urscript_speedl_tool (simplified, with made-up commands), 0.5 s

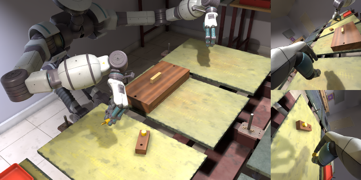R -168 772 858, -54 80 -26, 44 0 -90, 5, tips 22 39 154, 24 75 155, 9 55 79. L 372 724 1421, -2 97 -26, 7 26 96, 38, tips 21 -29 153, 30 -87 155, 6 -87 155. Base. Camera 863, -4 59 81, 100 7 0

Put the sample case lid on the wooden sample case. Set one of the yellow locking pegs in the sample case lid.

right: speedl(in_tool([0.038, -0.050, -0.065, 0.00, 0.60, -0.04]), a=5)
right: rq_move(255)
right: set_thumb([0.001, 0.008, -0.003])
right: set_index([0.000, -0.009, -0.003])
right: set_middle([0.000, 0.002, -0.002])
left: speedl(in_tool([0.000, 0.000, 0.000, 0.00, 0.00, 0.00]), a=5)
left: rq_move(174)
left: set_thumb([0.000, 0.000, 0.000])
left: set_index([0.000, 0.000, 0.000])
left: set_middle([0.000, 0.000, 0.000])
set_base([0.000, 0.000, 0.000])
